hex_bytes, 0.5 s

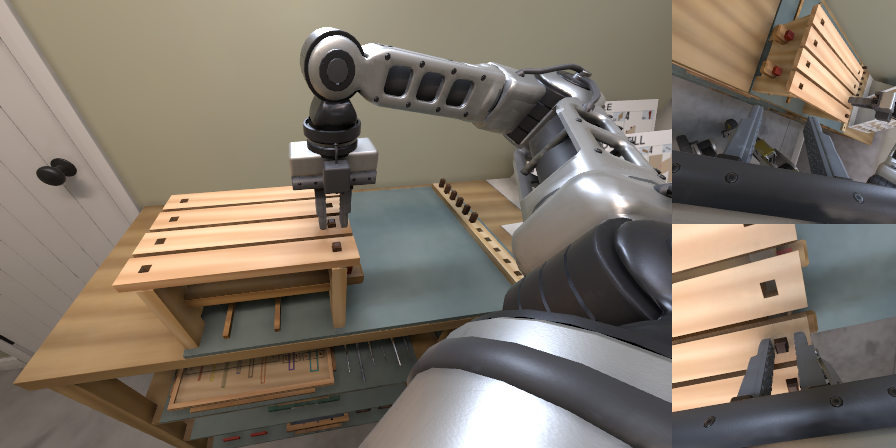R -5 250 308, 0 100 0, 99 0 15, 22. L -384 134 106, 42 72 55, 75 -62 23, 44. Base. Camera 460, 0 64 76, 100 0 0

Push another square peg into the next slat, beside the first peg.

83C88F6BF800800800CA680080080080080080099B800800800
